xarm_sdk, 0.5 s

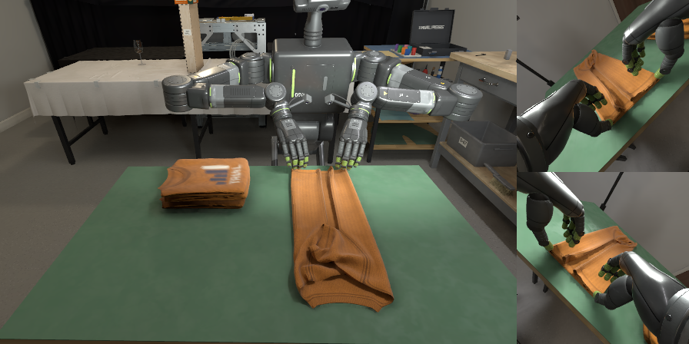R 417 -62 44, 14 15 -98, 93 31 18, 31, tips 14 24 124, 21 70 125, 4 70 125, -13 71 122, -28 73 110. L 419 67 44, 15 -15 -98, -93 31 -19, 31, tips 15 -24 125, 21 -70 125, 4 -70 125, -12 -71 122, -28 -72 109. Base. Camera 1265 -152 510, -86 -4 -51, -3 100 -2
right.set_servo_cartesian([417.2, -61.5, 44.2, 169.5, -5.8, 109.5])
right.set_gripper_position(278)
right.move_thumb(14.5, 23.8, 123.9)
right.move_index(21.1, 70.0, 125.2)
right.move_middle(3.6, 70.3, 125.0)
right.move_ring(-12.7, 71.3, 122.0)
right.move_little(-28.0, 72.8, 109.6)
left.set_servo_cartesian([419.3, 66.5, 43.9, -169.3, -5.4, -109.1])
left.set_gripper_position(276)
left.move_thumb(14.6, -23.8, 124.6)
left.move_index(20.9, -69.9, 125.3)
left.move_middle(3.9, -70.0, 125.4)
left.move_ring(-12.4, -70.6, 121.6)
left.move_little(-27.8, -72.5, 109.2)
base.move(0.0, 0.0, 0.0)

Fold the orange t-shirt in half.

right.set_servo_cartesian([418.0, -61.6, 35.6, 169.5, -5.8, 109.5])
right.set_gripper_position(280)
right.move_thumb(14.7, 24.2, 124.0)
right.move_index(21.1, 69.5, 125.1)
right.move_middle(3.7, 69.6, 125.0)
right.move_ring(-12.6, 71.3, 121.9)
right.move_little(-28.0, 73.0, 109.5)
left.set_servo_cartesian([419.9, 66.5, 34.3, -169.3, -5.4, -109.1])
left.set_gripper_position(278)
left.move_thumb(14.8, -24.3, 124.6)
left.move_index(20.8, -69.1, 125.2)
left.move_middle(3.9, -70.1, 125.4)
left.move_ring(-12.3, -69.9, 121.6)
left.move_little(-27.7, -71.9, 109.2)
